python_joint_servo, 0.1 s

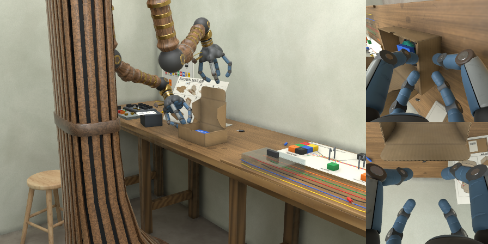R joints -19 12 -17 103 -8 -96 -15, 622 64 326, 38 3 -93, 60 76 27, 80, tips 0 -49 179, 50 0 179, 0 50 179, -50 0 179. L joints -18 -2 37 73 45 -88 -69, 482 185 69, 6 -72 -69, -74 43 -52, 40, tips 0 28 179, 33 -4 180, 5 -31 179, -28 0 179. Torso joints 703. Base. Camera -646 -1663 594, 51 83 -23, 85 -52 -1
right.servo_j([-0.337, 0.214, -0.300, 1.799, -0.139, -1.667, -0.259])
right.gripper.move(0.080)
right.move_thumb(0.000, -0.049, 0.179)
right.move_index(0.050, 0.000, 0.179)
right.move_middle(0.000, 0.050, 0.179)
right.move_ring(-0.050, 0.000, 0.179)
left.servo_j([-0.314, -0.027, 0.654, 1.273, 0.793, -1.532, -1.202])
left.gripper.move(0.040)
left.move_thumb(0.000, 0.028, 0.179)
left.move_index(0.033, -0.004, 0.180)
left.move_middle(0.005, -0.031, 0.179)
left.move_ring(-0.028, 0.000, 0.179)
torso.move(0.703)
base.move(0.000, 0.000, 0.000)

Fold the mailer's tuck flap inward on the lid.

right.servo_j([-0.336, 0.215, -0.299, 1.800, -0.138, -1.667, -0.260])
right.move_middle(0.000, 0.050, 0.178)
left.servo_j([-0.323, -0.030, 0.644, 1.268, 0.779, -1.508, -1.189])
left.gripper.move(0.036)
left.move_thumb(0.000, 0.029, 0.179)
left.move_index(0.026, 0.002, 0.178)
left.move_middle(-0.002, -0.027, 0.178)
torso.move(0.702)
base.move(0.000, 0.000, -0.001)
